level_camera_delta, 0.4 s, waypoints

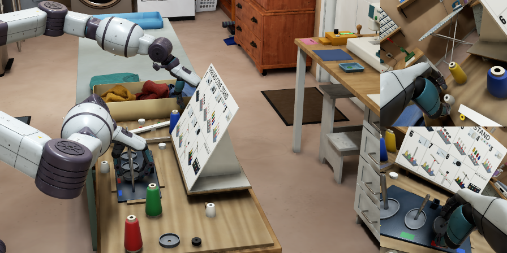R -203 918 1694, -2 100 2, 100 2 -2, 50, tips 20 16 153, 33 86 155, 9 87 155. L -17 893 2187, 0 100 0, -99 0 15, 39, tips 21 -28 153, 33 -88 155, 9 -88 154. Base. Camera 971, -1 41 91, 100 2 0

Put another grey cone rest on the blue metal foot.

R500510500500500500485t501512499i500494499m499495498 L500499500500500500501i500501500m500500500 B500500500
